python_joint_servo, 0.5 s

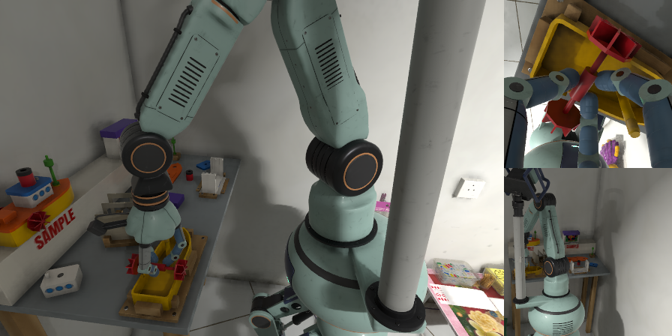R joints -26 12 127 -9 30 122, 321 164 75, 3 1 -100, 2 -100 -1, 16, tips 0 -18 146, 13 9 145, -13 9 145. Torso joints 221. Base. Camera 111 515 495, 8 -88 -46, -99 -11 5
arm.servo_j([-0.450, 0.210, 2.220, -0.156, 0.523, 2.130])
arm.gripper.move(0.016)
arm.move_thumb(0.000, -0.018, 0.146)
arm.move_index(0.013, 0.009, 0.145)
arm.move_middle(-0.013, 0.009, 0.145)
torso.move(0.221)
base.move(0.000, 0.000, 0.000)

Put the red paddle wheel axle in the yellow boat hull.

arm.servo_j([-0.447, 0.238, 2.228, -0.164, 0.488, 2.137])
arm.gripper.move(0.002)
arm.move_thumb(0.000, -0.013, 0.145)
arm.move_index(0.010, 0.006, 0.144)
arm.move_middle(-0.011, 0.006, 0.144)
